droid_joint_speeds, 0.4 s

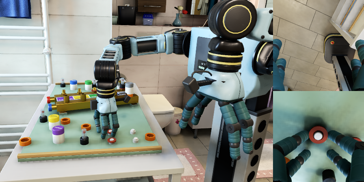R joints 83 31 -91 88 -96 85 152, 507 -111 28, 0 0 -100, 8 100 0, 28, tips 19 -22 131, 19 22 131, -19 22 131, -19 -22 131. L joints 121 61 -109 98 -74 97 -54, 472 310 207, 0 0 -100, 0 -100 0, 112, tips 19 66 131, 19 -66 131, -19 -66 131, -19 66 131. Torso joints 663. Base. Camera 839 589 432, -52 -80 -31, -84 53 4

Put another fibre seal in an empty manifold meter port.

[0.05, 0.05, 0.04, 0.04, 0.04, 0.07, -0.01, 0.92, 0.000, 0.023, -0.008, 0.000, -0.037, -0.010, 0.000, -0.038, -0.010, 0.000, 0.038, -0.010, 0.00, 0.00, 0.00, 0.00, 0.00, 0.00, 0.00, 0.00, 0.000, 0.000, 0.000, 0.000, 0.000, 0.000, 0.000, 0.000, 0.000, 0.000, 0.000, 0.000, 0.000, 0.000, 0.000, 0.000]
